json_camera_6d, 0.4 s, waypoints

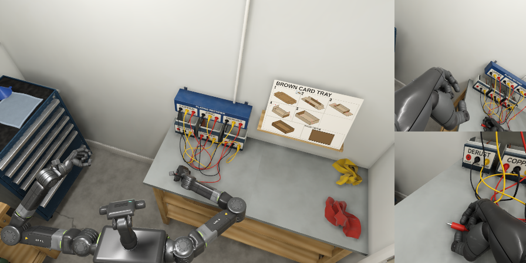R -132 271 1794, -48 43 77, 21 -79 57, 8, tips 18 31 106, 18 63 108, 6 43 74, -10 40 66, -21 39 59. L -518 129 1437, 88 5 48, 27 77 -57, 10, tips 18 -29 107, 18 -64 108, 6 -43 74, -10 -41 65, -22 -39 59. Base. Camera 1602, -1 -59 -81
{"right": {"position": [-0.132, 0.271, 1.794], "rotation": [-0.851, -0.437, -0.292, 0.210, -0.792, 0.573], "gripper": 0.008, "thumb": [0.018, 0.031, 0.106], "index": [0.018, 0.063, 0.108], "middle": [0.006, 0.043, 0.074], "ring": [-0.010, 0.040, 0.066], "little": [-0.021, 0.039, 0.059]}, "left": {"position": [-0.518, 0.129, 1.437], "rotation": [0.400, -0.630, -0.665, 0.266, 0.774, -0.574], "gripper": 0.010, "thumb": [0.018, -0.029, 0.107], "index": [0.018, -0.064, 0.108], "middle": [0.006, -0.043, 0.074], "ring": [-0.010, -0.041, 0.065], "little": [-0.022, -0.039, 0.059]}, "base": [0.000, 0.000, 0.000]}

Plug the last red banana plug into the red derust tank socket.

{"right": {"position": [-0.132, 0.274, 1.796], "rotation": [-0.851, -0.439, -0.288, 0.212, -0.789, 0.577], "gripper": 0.001, "thumb": [0.017, 0.035, 0.106], "index": [0.018, 0.055, 0.108], "middle": [0.006, 0.044, 0.073], "ring": [-0.010, 0.040, 0.066], "little": [-0.021, 0.039, 0.059]}, "left": {"position": [-0.518, 0.129, 1.437], "rotation": [0.401, -0.630, -0.666, 0.266, 0.775, -0.573], "gripper": 0.010, "thumb": [0.018, -0.029, 0.107], "index": [0.018, -0.064, 0.108], "middle": [0.006, -0.044, 0.074], "ring": [-0.010, -0.041, 0.066], "little": [-0.021, -0.039, 0.060]}, "base": [0.000, 0.000, 0.000]}
